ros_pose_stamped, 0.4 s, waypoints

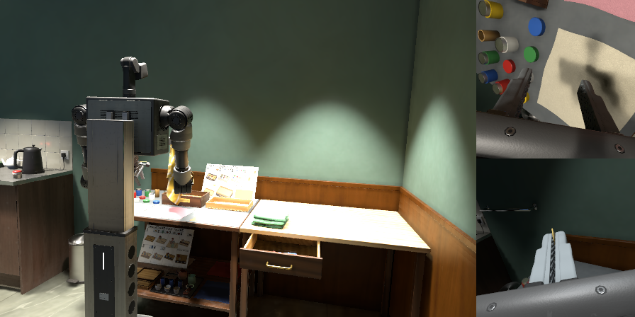R 577 -20 1285, 87 50 3, 49 -87 6, 2. L 538 194 997, 55 -2 -84, -84 -1 -54, 56. Base. Camera -1463 -857 1423, 97 19 -12, 20 -98 3
right_pose: {position: {x: 0.5774, y: -0.0196, z: 1.2847}, orientation: {x: -0.667, y: -0.198, z: -0.699, w: 0.165}}
right_gripper: {position: 0.0025}
left_pose: {position: {x: 0.5379, y: 0.1937, z: 0.9970}, orientation: {x: -0.681, y: 0.675, z: -0.210, w: 0.192}}
left_gripper: {position: 0.0555}
base: {forward: 0.0000, left: 0.0000, turn_left: 0.000}

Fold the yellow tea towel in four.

right_pose: {position: {x: 0.5766, y: -0.0185, z: 1.2856}, orientation: {x: -0.667, y: -0.197, z: -0.699, w: 0.165}}
right_gripper: {position: 0.0028}
left_pose: {position: {x: 0.5369, y: 0.1947, z: 0.9970}, orientation: {x: -0.681, y: 0.675, z: -0.210, w: 0.192}}
base: {forward: -0.0090, left: -0.0004, turn_left: 0.098}
